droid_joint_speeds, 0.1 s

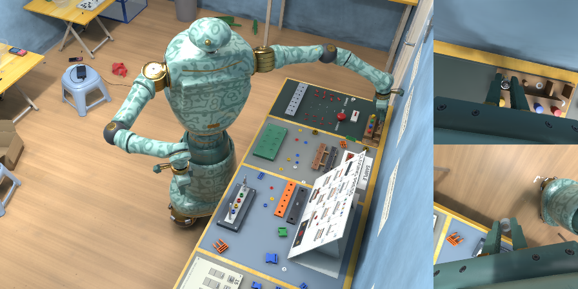R joints 87 44 -72 98 122 -122 0, 531 -231 139, 0 0 -100, -100 -7 0, 18. L joints 122 95 -136 47 124 -65 19, 287 824 52, 16 20 -97, 77 -63 0, 16. Torso joints 245. Base. Camera 1547 -378 1479, -66 19 -73, 27 96 1

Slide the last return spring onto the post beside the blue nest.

[0.00, 0.01, 0.00, 0.01, 0.00, 0.00, 0.00, 1.00, 0.06, 0.11, 0.36, 0.10, -0.31, -0.28, 0.20, 1.00, 0.000, 0.000, 0.000, 0.00]
